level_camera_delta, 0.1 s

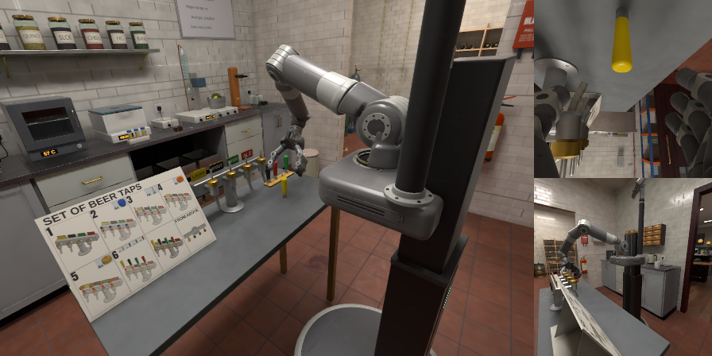R 55 443 1068, -33 73 -59, 85 -4 -52, 119, tips 0 -75 177, 30 67 178, 0 67 178, -30 67 178. Base. Camera 1392, -3 42 91, 100 6 0

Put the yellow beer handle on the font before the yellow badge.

R499499499514508491485t500507499i500489500m500489500r500489500 B500500500
